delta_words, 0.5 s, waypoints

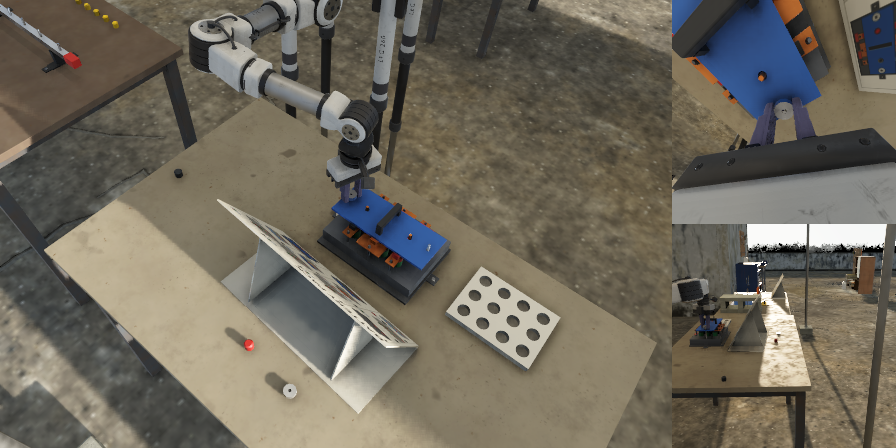R 65 924 752, 0 100 0, -87 0 -50, 24. Base. Camera 1839, 3 81 58, 100 -3 0

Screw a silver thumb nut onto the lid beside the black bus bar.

R down 2 away 1 cw 54 close 24 B500500500
